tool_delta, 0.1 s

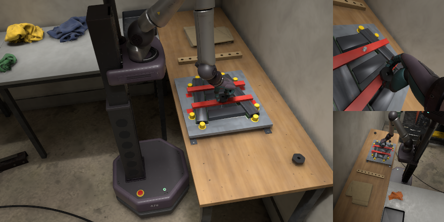R 221 858 966, 0 100 0, 87 0 49, 42, tips 12 19 124, 24 75 125, 7 75 125, -10 43 56, -22 41 51. Base. Camera 1804, -4 70 72, 100 6 0

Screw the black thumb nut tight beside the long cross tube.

R500500499500500536485t508538487i498480495m499480493r500500500l501499500 B500500500
